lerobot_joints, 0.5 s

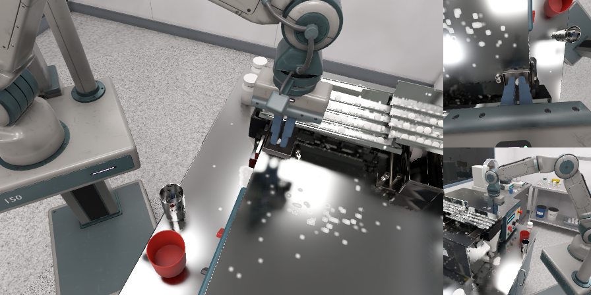R joints -55 30 -1 80 -2 70 100, 391 456 1110, 3 -2 -100, -71 -71 0, 6. Torso joints 556. Camera 679 205 1526, -57 27 -77, 41 91 2
{"j1.pos": -55.3, "j2.pos": 29.9, "j3.pos": -0.6, "j4.pos": 80.0, "j5.pos": -1.8, "j6.pos": 70.3, "j7.pos": 100.2, "grip.pos": 6, "t1.pos": 556.4}

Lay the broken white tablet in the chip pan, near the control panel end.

{"j1.pos": -55.7, "j2.pos": 30.9, "j3.pos": -0.6, "j4.pos": 81.7, "j5.pos": -1.9, "j6.pos": 67.7, "j7.pos": 100.8, "grip.pos": 7, "t1.pos": 556.4}
